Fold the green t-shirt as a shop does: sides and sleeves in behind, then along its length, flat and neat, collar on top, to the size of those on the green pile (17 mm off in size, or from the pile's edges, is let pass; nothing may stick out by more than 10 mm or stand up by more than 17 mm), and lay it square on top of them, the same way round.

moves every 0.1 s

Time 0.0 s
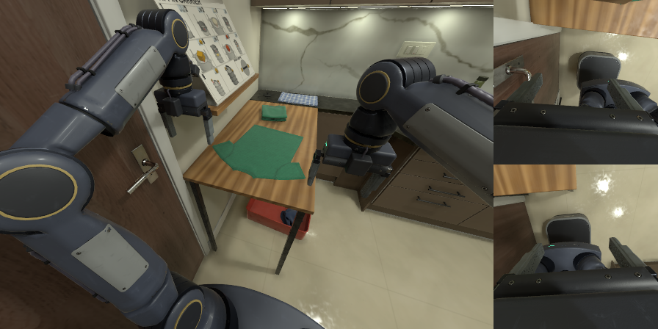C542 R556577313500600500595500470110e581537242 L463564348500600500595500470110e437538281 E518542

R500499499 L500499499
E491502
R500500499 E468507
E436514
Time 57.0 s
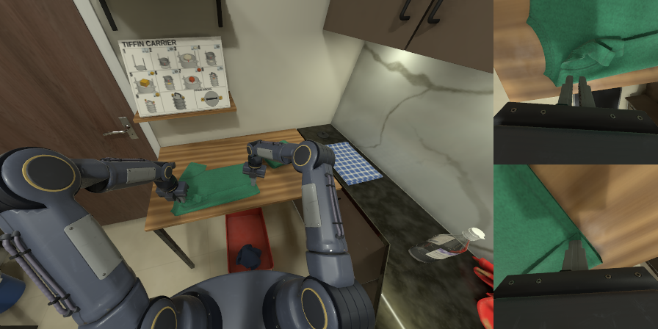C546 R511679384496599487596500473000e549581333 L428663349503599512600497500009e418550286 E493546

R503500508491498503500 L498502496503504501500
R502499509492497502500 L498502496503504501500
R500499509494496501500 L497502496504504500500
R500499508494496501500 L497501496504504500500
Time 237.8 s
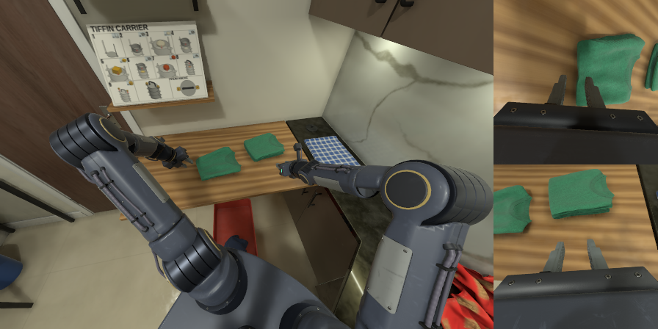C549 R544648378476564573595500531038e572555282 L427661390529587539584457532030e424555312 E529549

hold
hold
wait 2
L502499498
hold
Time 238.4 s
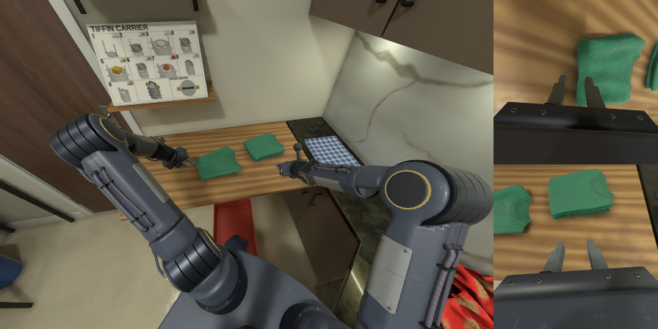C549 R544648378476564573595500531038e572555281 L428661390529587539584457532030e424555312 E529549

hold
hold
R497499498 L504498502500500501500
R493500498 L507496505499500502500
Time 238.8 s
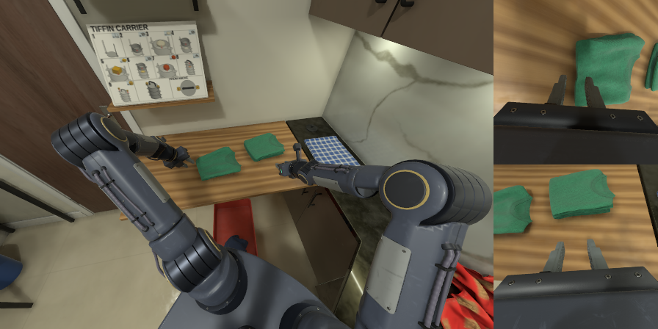C549 R543648378476564573595500531038e572555282 L429661391528588539585458533030e424555312 E529549

R491501498499500500500 L509495507499500502500
R491501498499499500500 L510495508499500503500
R489500498499499500500 L511494509499500503500
R489501498 L512494510499500503503
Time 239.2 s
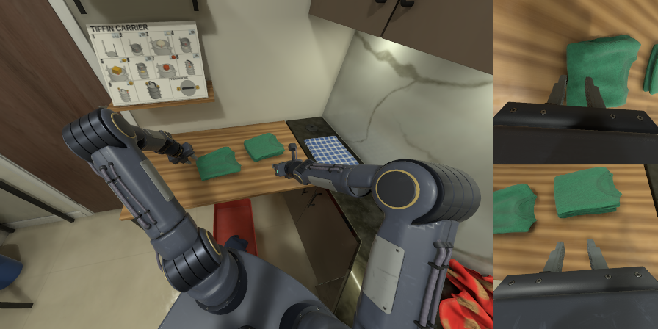C549 R538648378476566571595500532038e569555282 L433659395525590537586462533030e428554315 E529549

R488501498499499500500 L513495510499500504500
R486501499 L514495511498500504500
R486502500499500500500 L516495512498499504500
R485503499498500500500 L515496512499499504500
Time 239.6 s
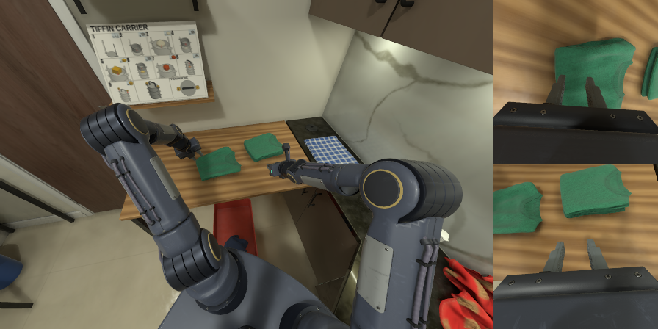C549 R532650378475567570594501533038e564555283 L439658400519592535588468535033e434554319 E529549

R485503499498499500500 L516496513499500504500
R484502501 L516496513498500504500
R483503502499499500500 L517497513498500505500
R482504501499499500503 L517498514498500505503
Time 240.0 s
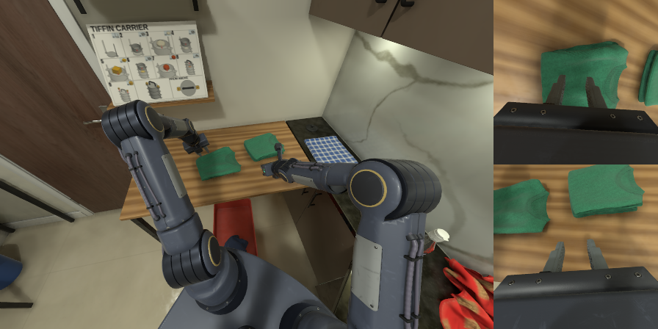C549 R525651379474569568594502534038e560557285 L446657407513594532590475536033e441554324 E529549

R483503502499499500500 L517498514498500505500
R482504502498499500500 L517499513498499505500
R482504503 L517499514499499505500
R483504504499499500500 L517500514498500504500
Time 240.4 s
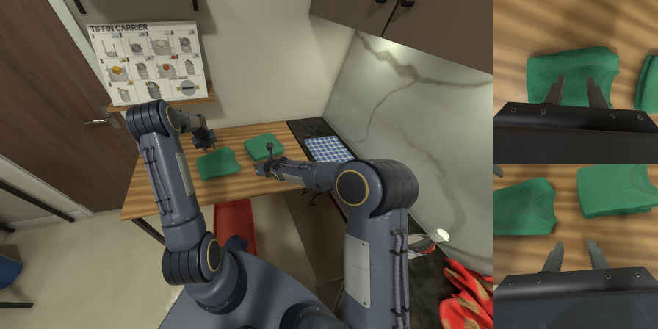C549 R517653381473570566594502535041e556559288 L453657413506595529591483537036e448557330 E529549

R482505504499499500500 L517501514498500504500
R483505505499499500500 L517502513498500505500
R481505505499499500500 L517502513498500505500
R483505505499500500500 L516502513499500504503
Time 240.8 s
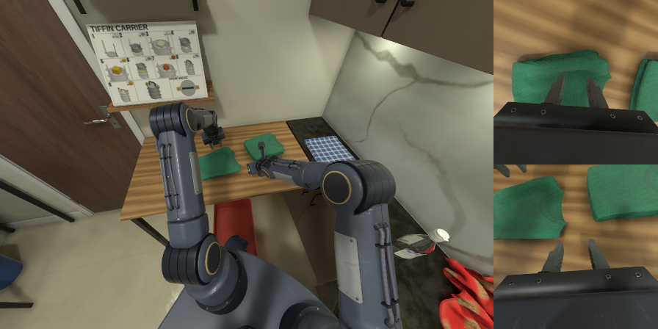C549 R509656384473571564593503536041e552564291 L460658420500597526592490537036e456561336 E529549

R483505506499499501500 L516503513499500504500
R483505506498499501500 L516504512498500504504
R485506506 L516504512498500504500
R485505506499499500500 L513504511499500504500
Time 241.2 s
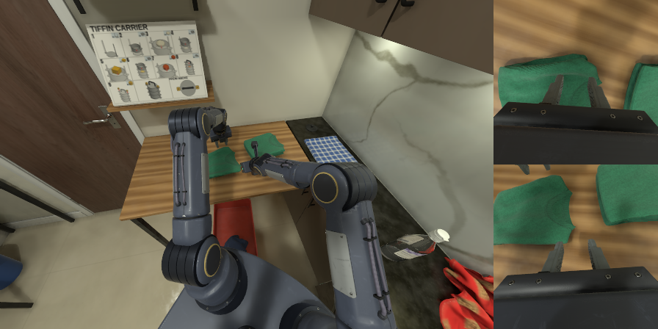C549 R501659387471573562593505537041e549569294 L467660426494597523593497538040e464567341 E529549

R485505506 L513504511499499504500
R486505506 L513504510499499504500
R487505505499500500500 L513504509499500503500
R488504505 L510504508499500503500
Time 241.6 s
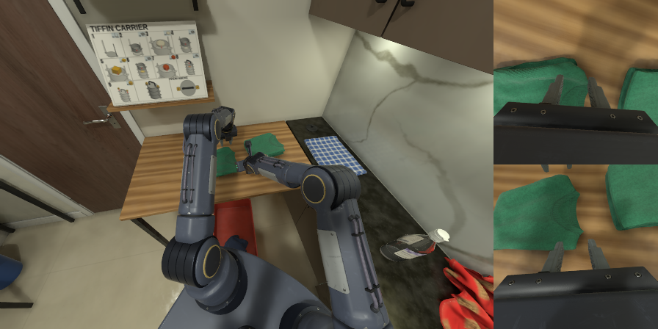C549 R496662390471574561593505537041e546574297 L472663430489597521592502538040e470573345 E529549

R490503505499499500500 L509503507
R491503503 L508503506500500502500
R496501501 L505501503
hold
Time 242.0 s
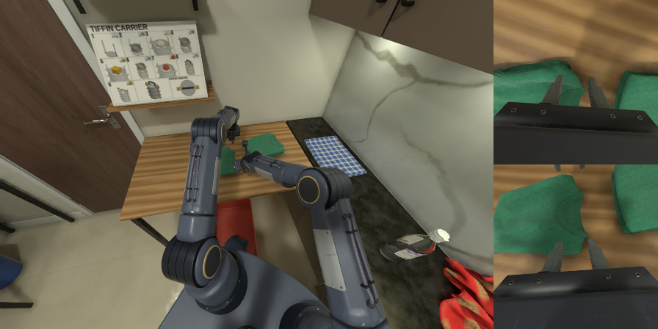C549 R492663391471574560592505538041e545578299 L475664433486597521592505538040e473578348 E529549

R500498499 L500498498500500500500
hold
hold
R500502499 L500502499
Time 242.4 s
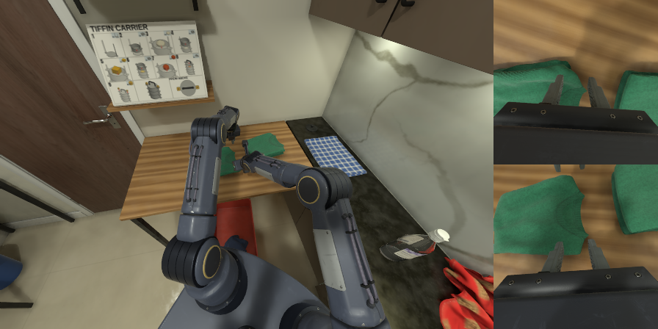C549 R492663392471574560592505538041e545578299 L475664433486597520592505538040e474578348 E529549

R500505499 L501504499
R500507500 L501506498
R500507500 L501507498
R500509500 L500509498
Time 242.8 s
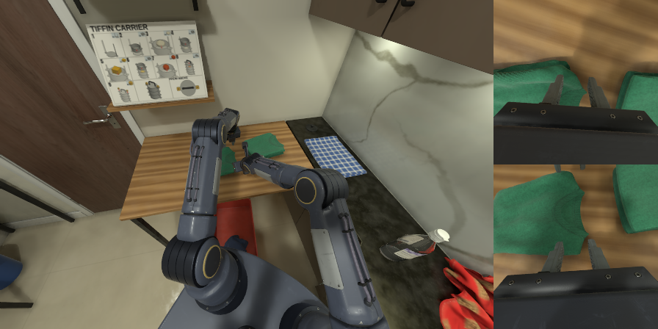C549 R492666392471574560592505538041e544581300 L475667433486597520592505538040e474580348 E529549

R500510500 L500510498
R500510501 L501510498
R500510501 L501510499
R500510500 L501510499
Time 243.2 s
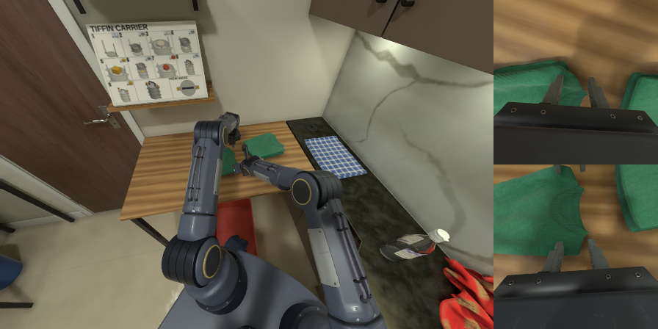C549 R492671393471574560592505538041e543584301 L475673433486597520592505538040e474582350 E529549

R500510500 L501509498
R500509501 L500509498
R500508500 L500508498
R500507500 L501507498
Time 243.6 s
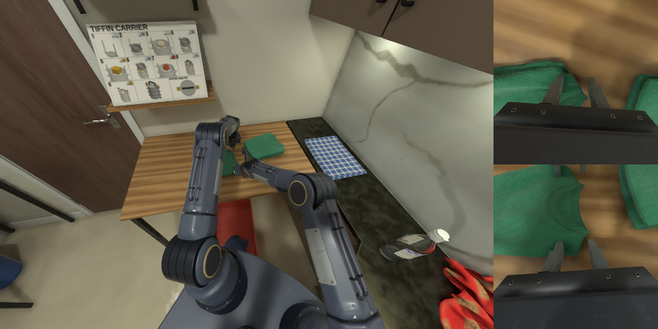C549 R492676394471574560592505538041e542588302 L475677433486597520592505538040e474584350 E529549

R500505500 L501505499
L500503499
hold
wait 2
R500501499
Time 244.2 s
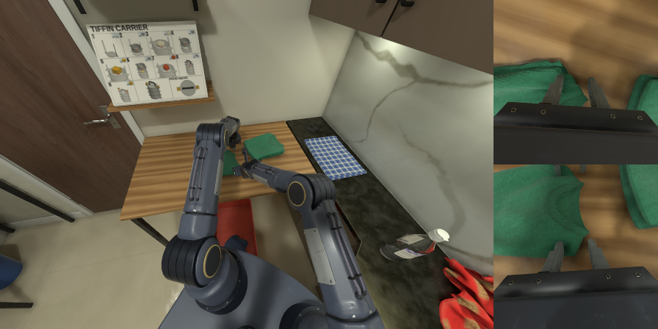C549 R492677394471574560592505538041e542589303 L475678433486597520592505538040e475585351 E529549

R500502498 L500502498
R501502498
R501502498500500500497 L500502498500500500497
R500502498
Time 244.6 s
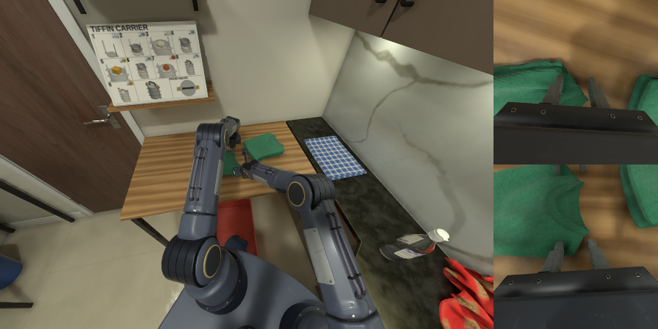C549 R491677394470574561592506538041e542590303 L475678433486597521592506538040e475585351 E529549

R500502498 L500502498500500500492
R499502498 L498502498
R498502497500500499491 L499501498500500499495
L498501497
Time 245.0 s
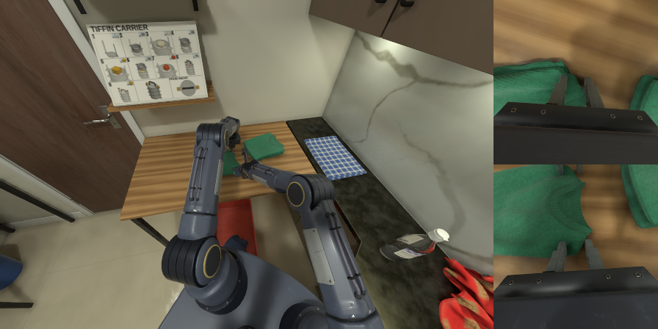C549 R491677394470574561592506538029e541589303 L475678433485597520592506539028e475585351 E529549

R498503497500500499495 L498502497500500499496
R497503497 L498502498
R498502497499500499494 L498502498500500500494
R498502497 L497502497
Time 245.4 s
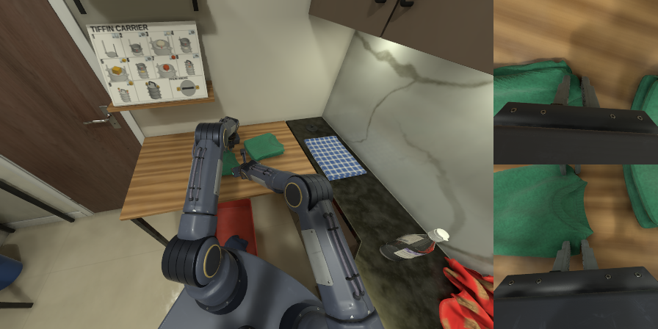C549 R490677394471574561592505538018e540589303 L474678432485597520592506539018e474585351 E529549

R498503497500500500496 L498502497500500499495
R497503496 L497502497
R498502497499500499496 L498502497500500500496
R498502497 L497502497
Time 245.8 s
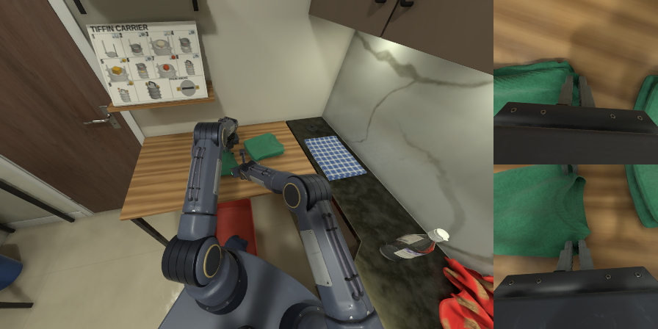C549 R489677393471574561592505538010e539589302 L473678432486597521592505539008e473584351 E529549

R498503497500500500497 L498502497500500500497
R497503496500499500500 L497502497
R497502496 L497502497
hold
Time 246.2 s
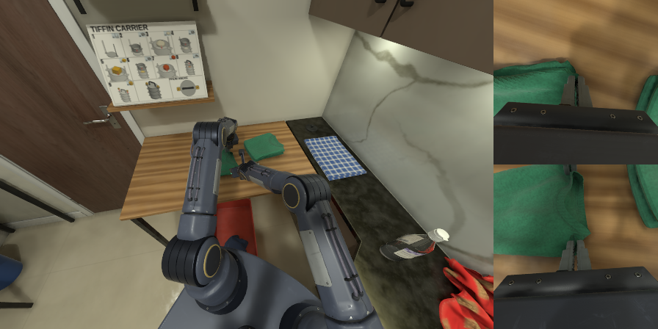C549 R488677393470574561592505539005e538589302 L472678431485597521592505539003e473583350 E529549

R497503497 L498502497
hold
R499502497
L499502498
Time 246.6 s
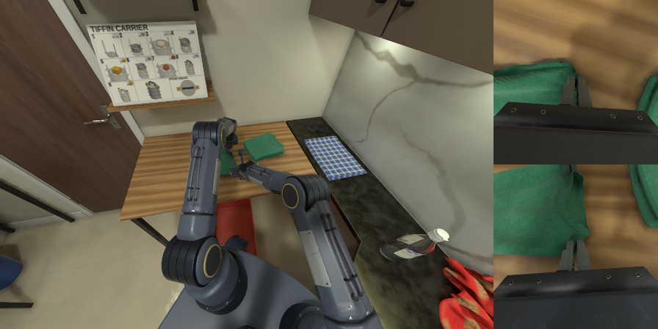C549 R487677393470574561592505539005e538589302 L471678431486597521592505539003e473583350 E529549

hold
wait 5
R499497497499500500500 L499498498499501500500
R499491497498500500500 L499493498
R499487498499500501500 L499488498499500500500
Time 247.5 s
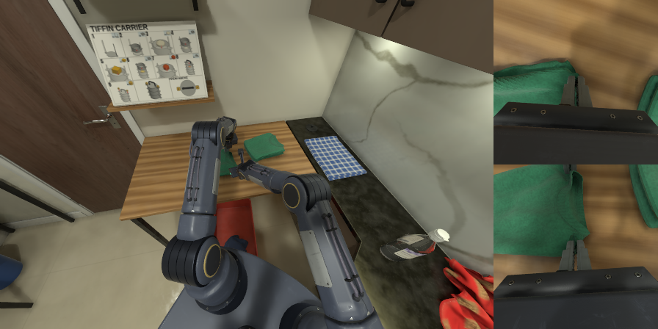C549 R487676392470575560592506539005e539588301 L471677431486597520592506538003e472582350 E529549

R499485498 L500485498499500501500
R498484497499500501500 L500484498
R498483497499500501500 L498484498500500501500
R498483498 L497483497
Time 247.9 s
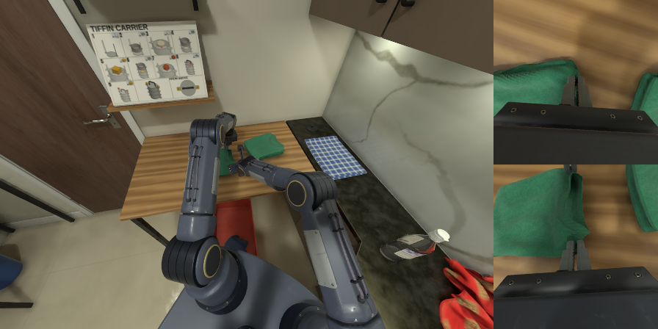C549 R487669392469575559592507538005e540584301 L470671431485597519592507538003e472579348 E529549

R496482497500500502500 L497482497500500501500
R496482496 L496481497499500502500
R496481497 L495481496
R493481496500500501500 L493480496
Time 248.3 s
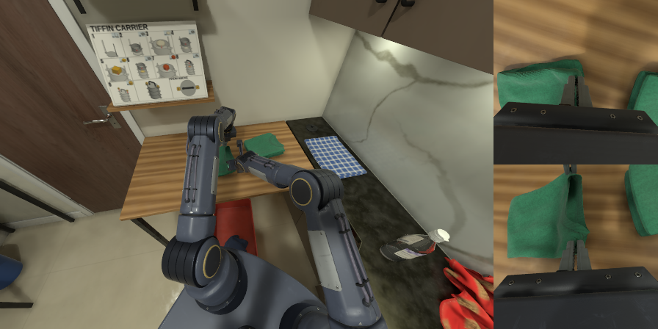C549 R485662391468574559592509538005e541580299 L468663430483597518592509538003e471575346 E529549

R491480495 L491480495500500501500
R491480495 L491480494
R490480494499500501500 L490480494
R489481494 L489480494
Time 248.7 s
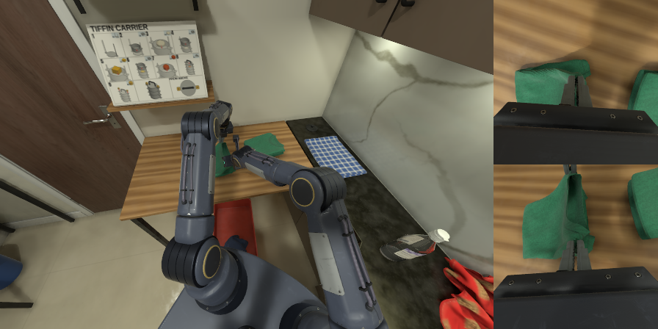C549 R480654389467574558592511538005e540576297 L464655428482597518592510538003e469570344 E529549

R489481494500500500500 L488482493
R488482493 L487482493
R487483493501500499500 L487483493
R486484493501500498500 L486483493501500499500
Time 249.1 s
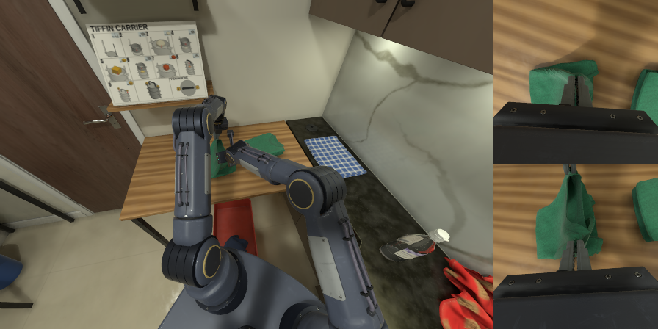C549 R475646387468574559592510538005e537572294 L459647426482597518592510538003e466565340 E529549

R486485492 L486485492501500498500
R485486492501500499500 L485486492
R485487492501500498500 L486487492500500498500
R486489492 L486488493501500498500
